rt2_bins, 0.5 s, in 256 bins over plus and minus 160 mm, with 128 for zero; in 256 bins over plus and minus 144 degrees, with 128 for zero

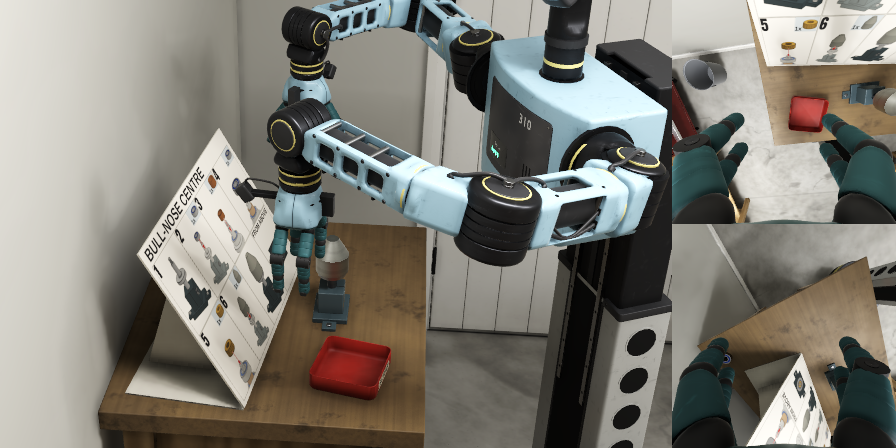R 342 -377 200, 0 0 -100, -65 76 0, 112, tips 19 -66 131, 19 66 131, -19 66 131, -19 -66 131. L 501 87 246, 0 1 -100, -52 -85 -1, 80, tips 19 47 131, 19 -49 131, -19 -49 131, -19 49 131. Base. Camera 895 1344 1108, -29 -81 -52, -95 33 2

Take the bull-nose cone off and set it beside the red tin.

0 128 128 128 128 128 128 0 128 128 128 128 128 128 128 128 128 128 128 128 81 48 116 128 128 91 124 128 121 128 128 137 128 128 137 128 128 119 128 128 128 128
